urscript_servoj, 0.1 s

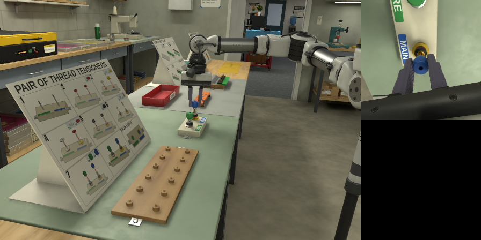R joints 89 101 -92 85 -79 89 94, 642 -415 86, 0 -1 -100, 99 -14 0, 23. Torso joints 562. Camera 781 711 399, -7 -94 -32, -100 7 3
servoj([1.5456, 1.7598, -1.6081, 1.4785, -1.3841, 1.5473, 1.6430])
rq_move(202)
set_torso([0.562])

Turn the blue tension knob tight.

servoj([1.5450, 1.7831, -1.6345, 1.4763, -1.3546, 1.5190, 2.1419])
rq_move(221)
